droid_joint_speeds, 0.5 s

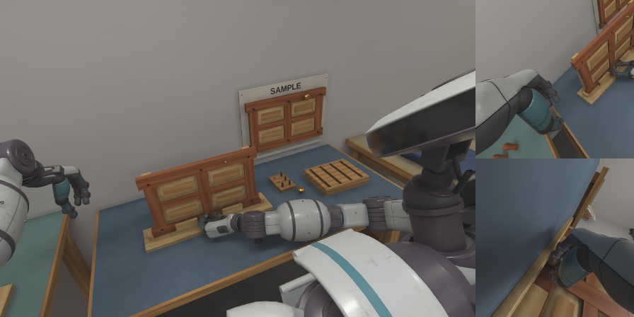R joints 78 16 -77 96 -8 -41 -25, 791 219 848, 97 0 -23, -4 99 -16, 13, tips 21 40 153, 34 74 155, 9 73 153. L joints 135 83 -94 89 99 -67 -12, 700 618 1135, 0 0 -100, -96 29 0, 37, tips 22 -29 153, 33 -86 155, 9 -86 155. Torso joints 429. Base. Camera -65 370 1610, 82 -28 -50, -37 -93 -9

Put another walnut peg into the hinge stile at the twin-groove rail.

[-0.02, 0.01, 0.00, 0.05, -0.01, -0.03, 0.00, 0.82, 0.000, 0.000, 0.000, 0.000, 0.000, 0.000, 0.002, 0.009, 0.002, 0.00, 0.00, 0.00, 0.00, 0.00, 0.00, 0.00, 0.69, 0.000, 0.000, 0.000, 0.000, 0.000, 0.000, 0.000, 0.000, 0.000, 0.000, 0.000, 0.000, 0.000]
